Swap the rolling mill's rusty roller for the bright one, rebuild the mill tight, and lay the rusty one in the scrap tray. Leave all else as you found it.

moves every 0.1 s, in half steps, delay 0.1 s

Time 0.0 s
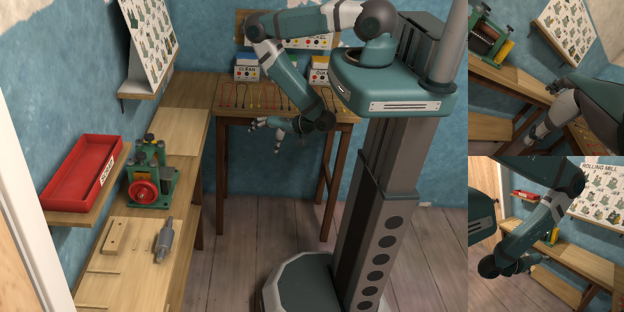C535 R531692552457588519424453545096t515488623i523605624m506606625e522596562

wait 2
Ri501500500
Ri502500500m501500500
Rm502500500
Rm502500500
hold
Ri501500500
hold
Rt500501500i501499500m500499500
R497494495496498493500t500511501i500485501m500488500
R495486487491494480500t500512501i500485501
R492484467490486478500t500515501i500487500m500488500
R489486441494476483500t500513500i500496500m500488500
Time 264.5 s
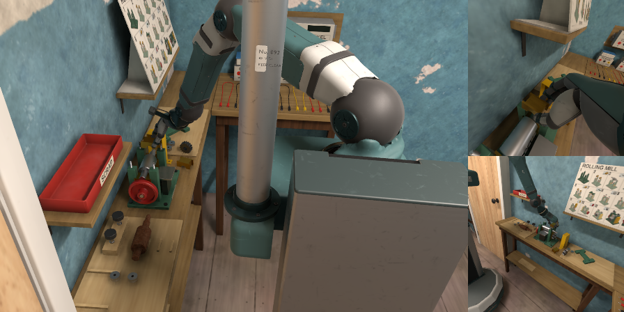C535 R442676523450586493492504600026t515525624i523567625m506565625e504558461

R500506498
R500502498
R500502500
hold
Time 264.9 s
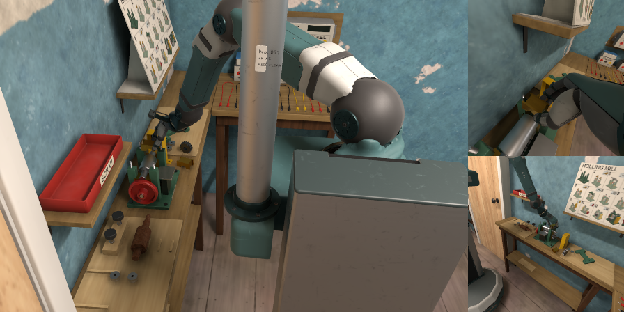C535 R442678523451587492491504600026t515525624i523567625m506565625e504560461

R502502500
R502504500
R502508500t503526492
hold
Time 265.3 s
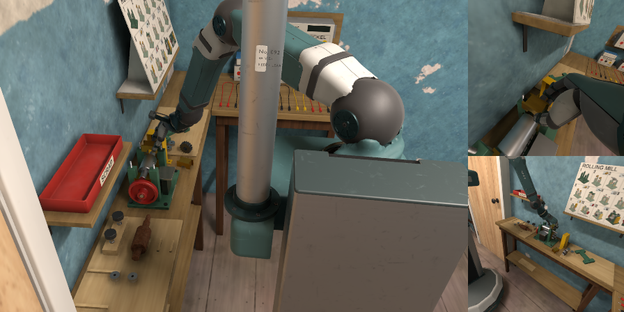C535 R442679523451587492491504600026t516526624i523567625m506565625e504561461

hold
hold
R500496500500494494500t502521494i499489497m500491497
R497498503501488485500t502517495i499490497m500493497
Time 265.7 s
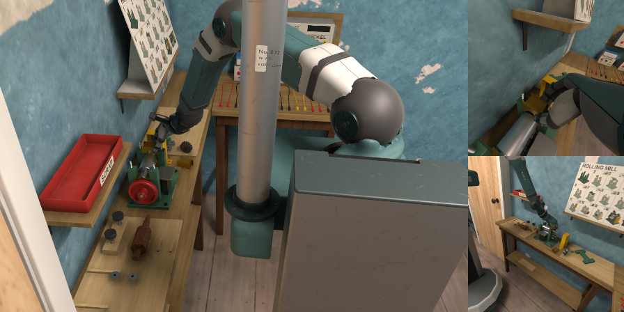C535 R442680523451587492491504600026t515526624i523567625m506565625e504561461

R497502503499488486500t502515496i499491498m500494498
R498508500500492490500t501513496i499492498
R500514500t500512497i499493498m500496498
R500520500m500496499
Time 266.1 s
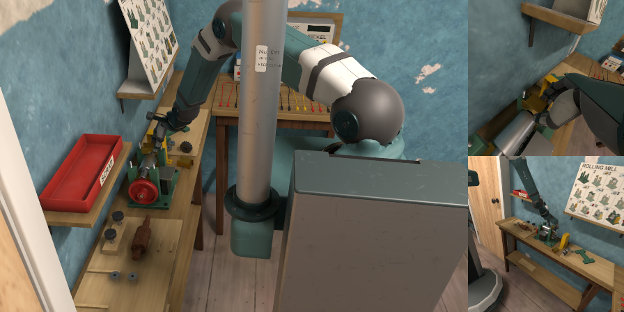C535 R442681523460591489484505599027t517525624i524568626m506565625e504562461

R500520500t499511498m500497499
R500520498t498511498i500494499
hold
Rt497511498m500498500
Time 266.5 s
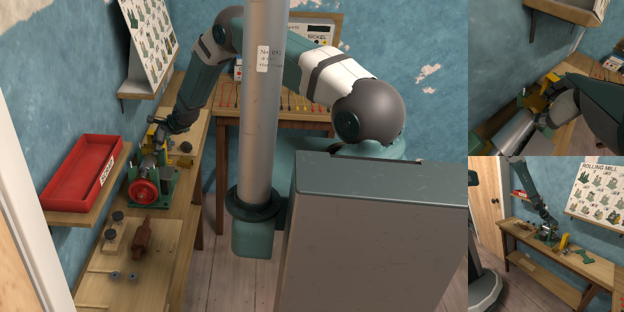C535 R442684523460591489484505599027t518524624i523568625m506565625e503565462

Rt497511498i499495499m500499500
hold
Rt497510498
R500502500i500495499
R500496500
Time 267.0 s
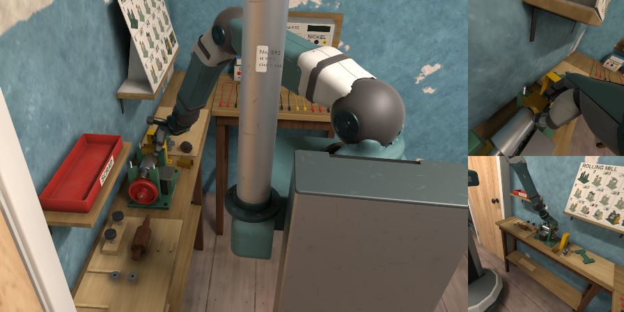C535 R441684523460591489484505599027t517524624i523568625m507565625e503566462

hold
hold
R500500498t497508498i500496499
Rt499503500i500499500m500499500
Rt500499500i500501500m500501500
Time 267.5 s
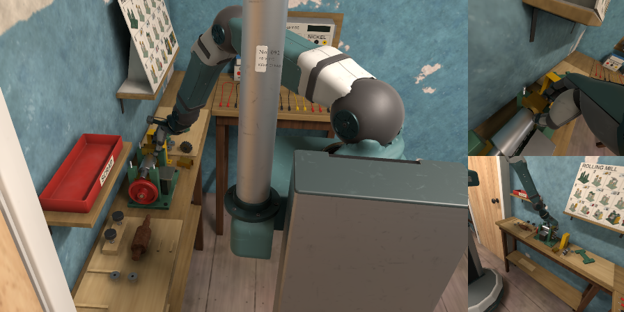C535 R442684523460591489484505599028t517524624i524568625m507565625e504565462

Rt500497500i500503500m500503500
Rt500495500i500505500m500506500
Rt499492500i500508500m500510500
Rt499496500i500506500
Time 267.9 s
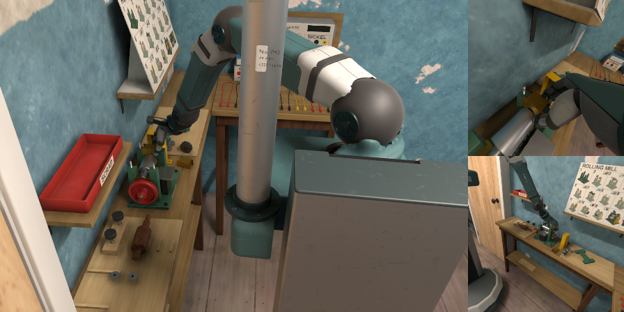C535 R441684523460591489484505598034t517521625i524571626m507568625e503565462

Ri500503500
Rt499501500
hold
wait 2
R502492501
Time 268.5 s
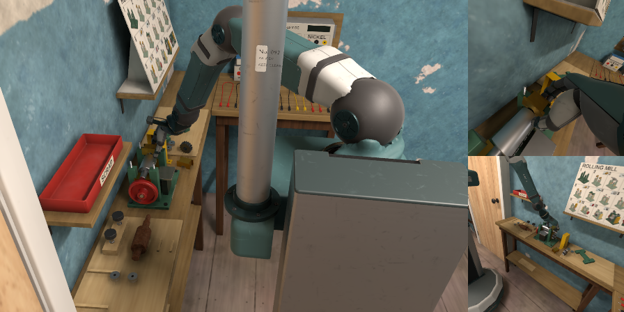C535 R441684523460591489483505598044t516517625i524576626m507576625e503565462

R502488501
R502490501
hold
hold
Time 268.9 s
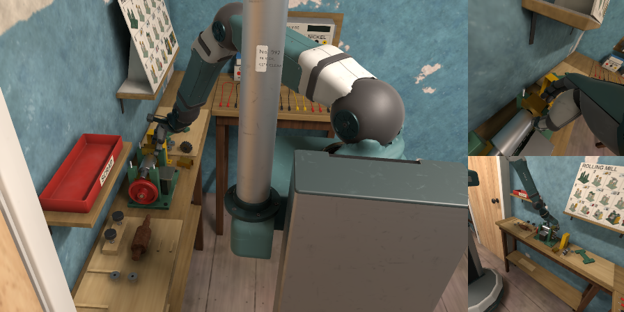C535 R442682524460591489484505599044t516517625i524576626m507576625e504563461

hold
Rt500506500i500494500m500495500
hold
Rt500506500i500494500m500495500
Rt500505500i500494500m500495500
Rt499500500i500494500m500495500
